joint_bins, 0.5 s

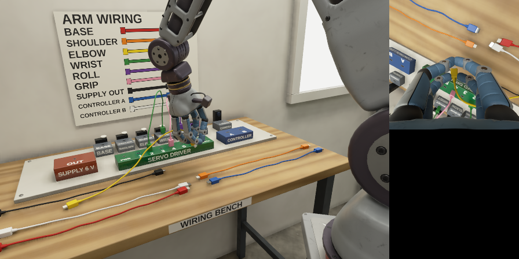R joints 34 25 115 -23 44 -81, 657 -324 104, -17 -21 -96, 41 87 -27, 0, tips 18 -3 145, 18 6 145, -18 12 145, -18 -13 145. Torso joints 380. Camera 481 345 376, 24 -91 -34, -97 -24 -4

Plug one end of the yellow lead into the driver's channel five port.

146 118 145 153 73 145 0 128 128 128 128 128 128 128 128 128 128 128 128 128
